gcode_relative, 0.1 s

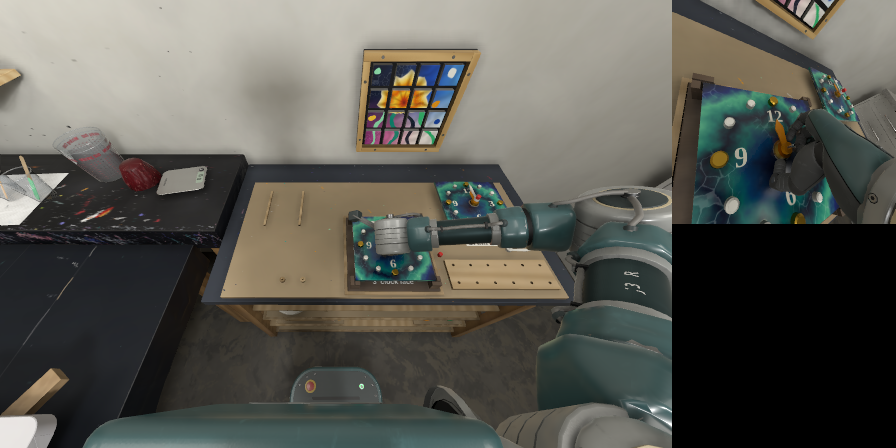R 469 -166 856, 0 1 -100, 81 -59 -1, 18, tips 18 23 106, 17 70 107, 6 44 73, -10 40 65, -22 39 56. Base. Head 0 54. Camera 127 -4 1443, 59 0 -81, 0 -100 0

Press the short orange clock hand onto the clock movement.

G91 G1 X-0.1 Y0.0 Z0.3 A-0.1 B0.0 C-0.5 S15.3
M100 (thumb) 0.1 3.0 0.0
M100 (index) 0.0 -2.1 0.1
M100 (little) 0.9 0.0 1.4
